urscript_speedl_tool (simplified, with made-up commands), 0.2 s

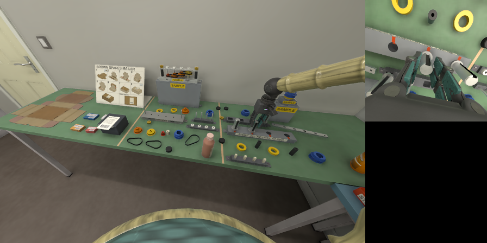R 445 486 560, 0 100 1, -98 0 19, 32. Base. Camera 1455, 0 65 76, 100 0 0

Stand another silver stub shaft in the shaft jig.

speedl(in_tool([-0.003, -0.002, 0.001, 0.00, 0.00, 0.00]), a=5)
rq_move(155)
set_base([0.000, 0.000, 0.00])
